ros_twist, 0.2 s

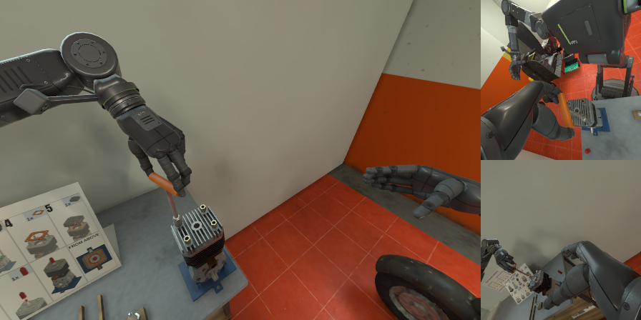R 280 -353 370, 1 98 -17, 100 -2 -6, 96, tips 15 -12 123, 21 106 124, 4 106 125, -13 107 122, -28 104 102. L 365 96 387, 0 0 -100, 61 79 0, 70, tips 15 -6 125, 24 -99 126, 6 -82 125, -10 -40 63, -21 -39 57. Base. Camera 77 -15 639, 79 -12 -61, -15 -99 0

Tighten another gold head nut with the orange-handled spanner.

right_twist: {linear: {x: 0.001, y: 0.002, z: 0.000}, angular: {x: 0.00, y: 0.00, z: 0.00}}
right_gripper: {position: 0.096}
right_thumb: {thumb_x: 0.000, thumb_y: 0.000, thumb_z: 0.000}
right_index: {index_x: 0.000, index_y: 0.000, index_z: 0.000}
right_middle: {middle_x: 0.000, middle_y: 0.000, middle_z: 0.000}
right_ring: {ring_x: 0.000, ring_y: 0.000, ring_z: 0.000}
right_little: {little_x: 0.000, little_y: 0.000, little_z: 0.000}
left_twist: {linear: {x: 0.007, y: 0.007, z: 0.022}, angular: {x: 0.00, y: 0.00, z: 0.00}}
left_gripper: {position: 0.053}
left_thumb: {thumb_x: -0.001, thumb_y: -0.014, thumb_z: -0.001}
left_index: {index_x: -0.001, index_y: 0.019, index_z: -0.002}
left_middle: {middle_x: -0.002, middle_y: 0.015, middle_z: 0.001}
left_ring: {ring_x: 0.000, ring_y: 0.001, ring_z: -0.008}
left_little: {little_x: -0.002, little_y: 0.000, little_z: -0.008}
cmd_vel: {linear: {x: 0.000, y: 0.000}, angular: {z: 0.00}}
